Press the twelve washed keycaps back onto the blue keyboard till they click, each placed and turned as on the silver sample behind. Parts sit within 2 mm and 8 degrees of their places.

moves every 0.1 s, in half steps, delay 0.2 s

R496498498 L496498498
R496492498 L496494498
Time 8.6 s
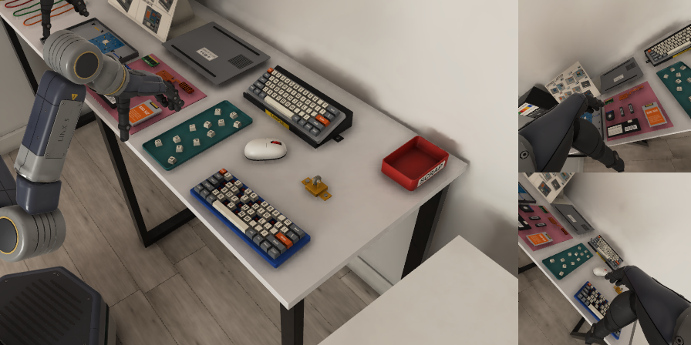C546 R435659441500600500558500581096t515488623i521606624m504606625r487607622l472604602e392666379 L371656536500600500441500419096t515512623i521394624m504394625r487393622l472396602e326656467

R498480499e500482500 L496480500e500482500
R497464501e500466500 L497462501e500464500
R496450500e502454501 L496450500e501454503
R496448500e504452502 L496450500e501454503
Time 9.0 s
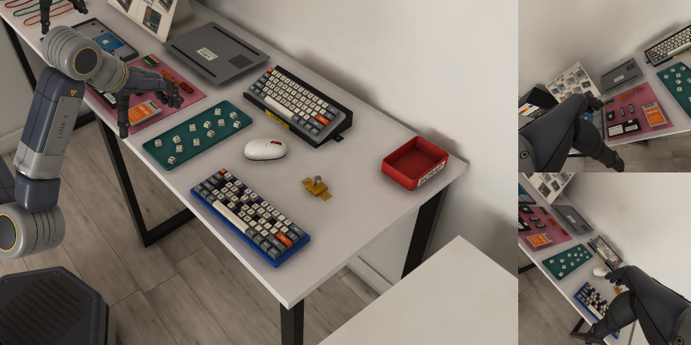C546 R435654441500600500558500581096t515488623i521606624m504606625r487607622l472604602e393662379 L371651536500600500441500419096t515512623i521394624m504394625r487393622l472396602e326652467

R496452498e502456501 L496452500e502456501
R496460498e500462500 L498460499e500462500
R498466499e497468501 L498466499e498466499
R497476501e496476500 L498478499e497474497
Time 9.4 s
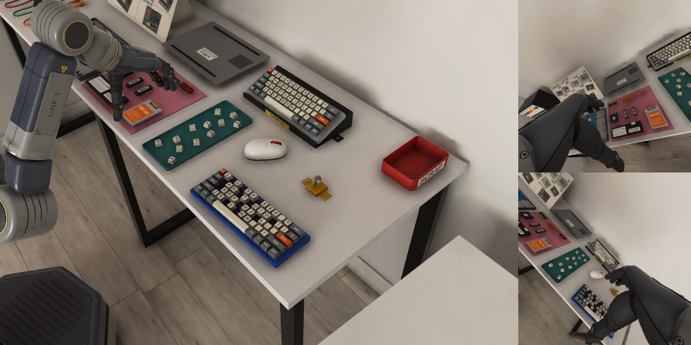C546 R435644440500600500558500581096t515488623i521606624m504606625r487607622l472604602e393652379 L371641536500600500441500419096t515512623i521394624m504394625r487393622l472396602e327642467

R496490500
hold
hold
hold
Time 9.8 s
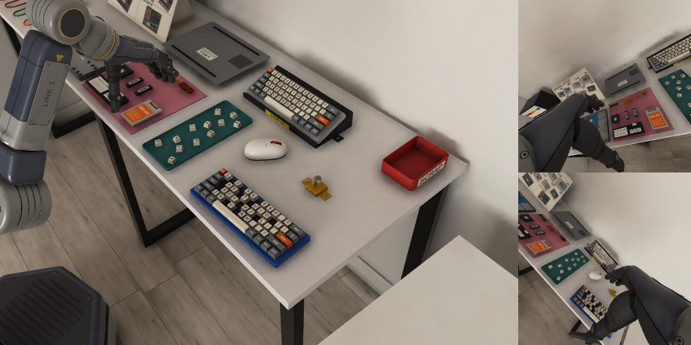C546 R435642441500600500558500581096t515488623i521606624m504606625r487607622l472604602e392649379 L371639536500600500441500419096t515512623i521394624m504394625r487393622l472396602e326639467

hold
B500499500
B500495499
B501489497
L499498497 B502482495
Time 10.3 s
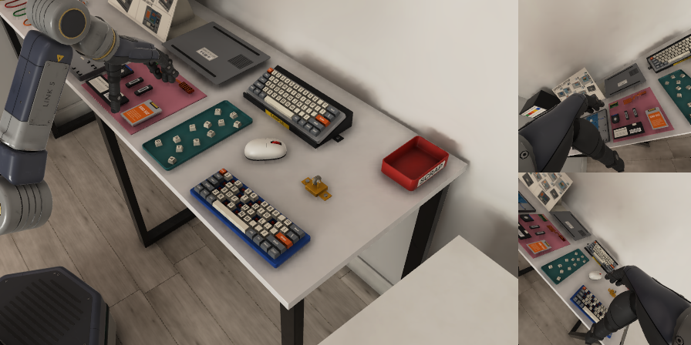C546 R435641440500600500558500581096t515488623i521606624m504606625r487607622l472604602e393649379 L371639536500600500441500419096t515512623i521394624m504394625r487393622l472396602e327639466

B503476494
B503470493
B503465491
B503461490
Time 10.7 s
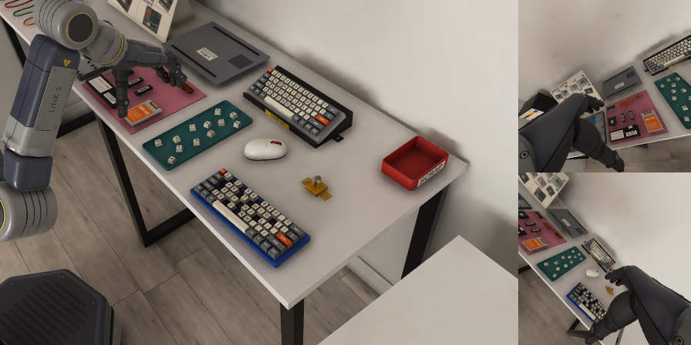C546 R442641434500600500559500580096t515488623i521606624m504606625r487607622l472604602e400649372 L380638530500600500440500420096t515512623i521394624m504394625r487393622l472396602e336639461

B504456489
B504452488
B504449487
B504446486
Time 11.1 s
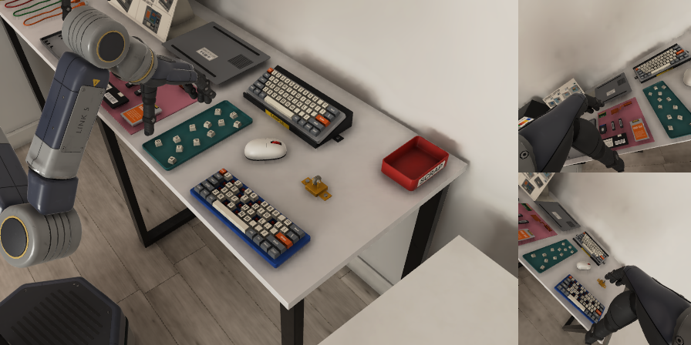C546 R457641420500600500562500578096t515488623i521606624m504606625r487607622l472604602e414649358 L398638518500600500438500422096t515512623i521394624m504394625r487393622l472396602e353639449

B505443486
B505442486
B505441485
B505441485
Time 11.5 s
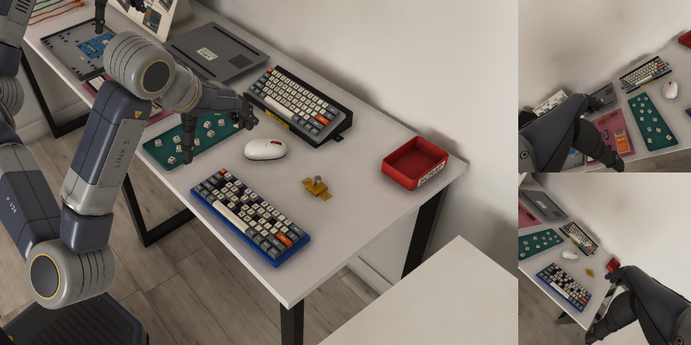C546 R477641400500600500565500576096t515488623i521606624m504606625r487607622l472604602e431649340 L422638500500600500434500425096t515512623i521394624m504394625r487393622l472396602e374639433

B505441485
B505443486
B505444486
B505447486
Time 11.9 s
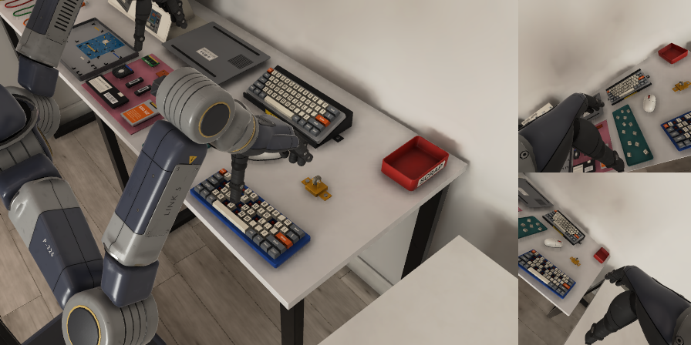C546 R497641377500600500569500573096t515488623i521606624m504606625r487607622l472604602e448649320 L446638480500600500431500428096t515512623i521394624m504394625r487393622l472396602e395639416

B504450487
B504453488
B504457490
B503462491
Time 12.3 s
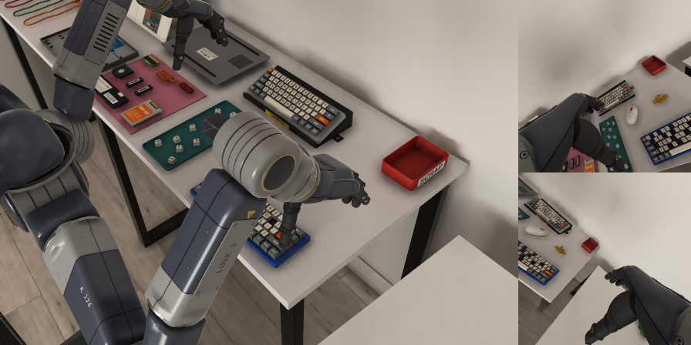C546 R514642357500600500572500570096t515488623i521606624m504606625r487607622l472604602e462649302 L467638462500600500428500431096t515512623i521394624m504394625r487393622l472396602e413639400

B503467492
B503473493
B502479494
B501484496
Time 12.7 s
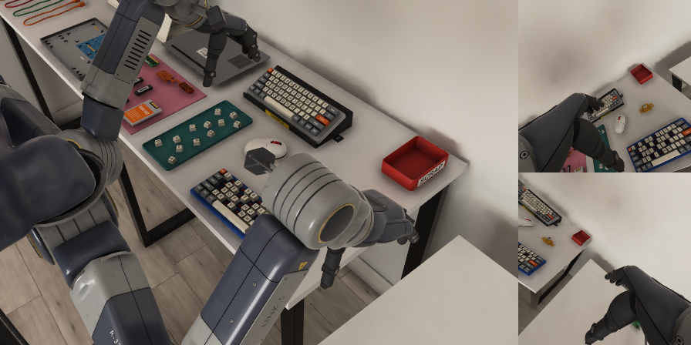C546 R525642342500600500573500568096t515488623i521606624m504606625r487607622l472604602e471649290 L481638448500600500426500432096t515512623i521394624m504394625r487393622l472396602e424639389

B501490498
hold
hold
hold
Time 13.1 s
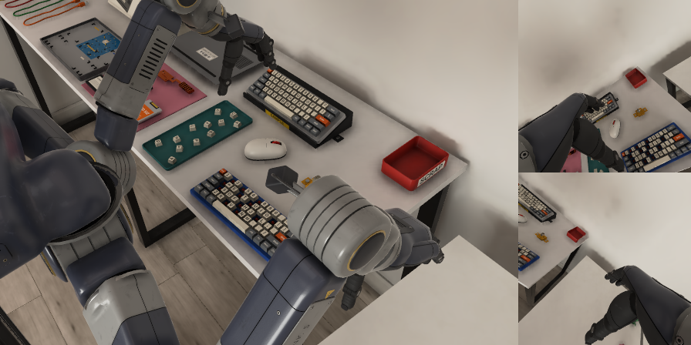C546 R529641337500600500574500567096t515488623i521606624m504606625r487607622l472604602e474649286 L486638443500600500426500433096t515512623i521394624m504394625r487393622l472396602e428639386

hold
hold
R499500497
Lm500502500
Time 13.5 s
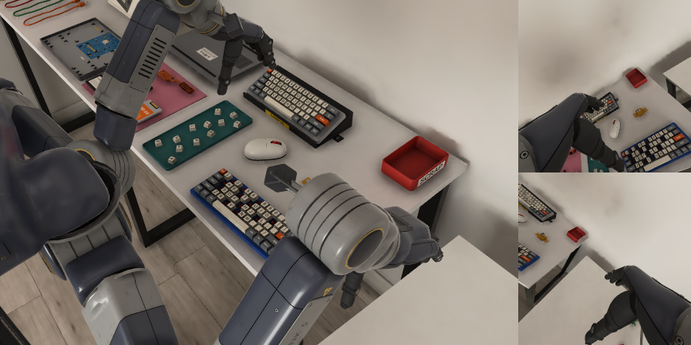C546 R528641337500600500574500567096t515488623i521606624m504606625r487607622l472604602e474649286 L486638444500600500426500433096t515512623i521394624m504394625r487393622l472396602e428639386

Li498500500m500519499r500511501l500502501
Li496500500m500544485r500542494l502524507
Li495500500m501556462r502564467l506554496
Li496500500m502543456r503553447l507562469
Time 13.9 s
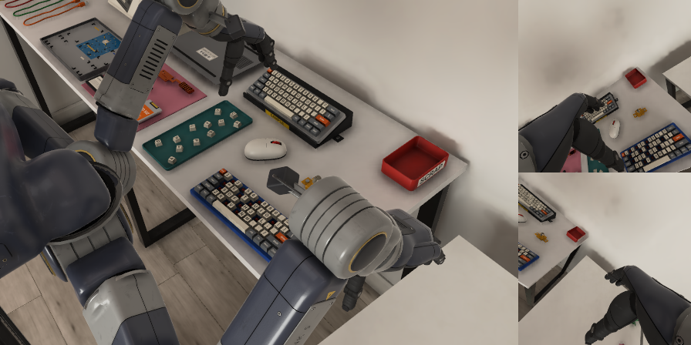C546 R529641337500600500574500567096t515488623i521606624m504606625r487607622l472604602e474649286 L486638444500600500426500433096t515512623i520394624m504405625r488399622l472397603e428639386

Lm502520467r502526452l504540454
Lm501505486l502514464
Lm501502493r500500493l501500484
Lm500500495r500500498l501500497
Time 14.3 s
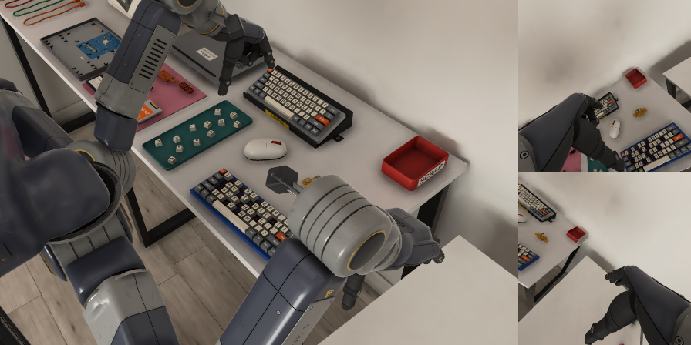C546 R529641337500600500574500567096t515488623i521606624m504606625r487607622l472604602e474649286 L486638444500600500426500433071t515512623i516395624m506456580r490460571l478462571e428639386

L497498503r500499499l501500498
L499494508501498498500l500500498
L504488517502496494500e507508514
L508480527505496489500l500500498e514512528
